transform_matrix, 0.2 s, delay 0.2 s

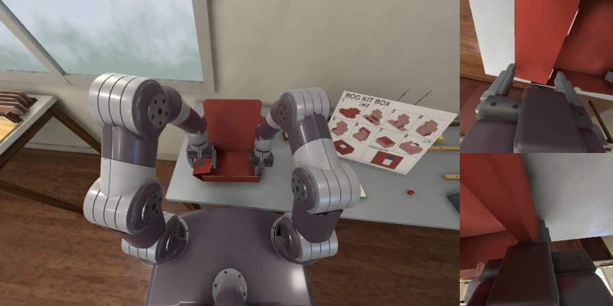R 329 -134 27, -39 0 -92, -2 -100 0, 13. L 349 115 102, -11 0 -99, -1 -100 0, 84. Base. Head 0 57. Camera 9 1 714, 55 0 -84, 0 -100 0
right matrix: 0.921 -0.015 -0.389 0.329 -0.014 -1.000 0.005 -0.134 -0.389 0.001 -0.921 0.027; gripper: 0.013
left matrix: 0.993 -0.008 -0.114 0.349 -0.008 -1.000 0.002 0.115 -0.114 -0.001 -0.994 0.102; gripper: 0.084
base: 0.000 0.000 0.000
head: 0.001 0.995

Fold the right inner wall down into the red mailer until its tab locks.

right matrix: 0.918 -0.019 -0.396 0.327 -0.017 -1.000 0.007 -0.134 -0.396 0.001 -0.918 0.017; gripper: 0.000
left matrix: 0.998 -0.008 -0.064 0.361 -0.008 -1.000 0.002 0.108 -0.064 -0.001 -0.998 0.129
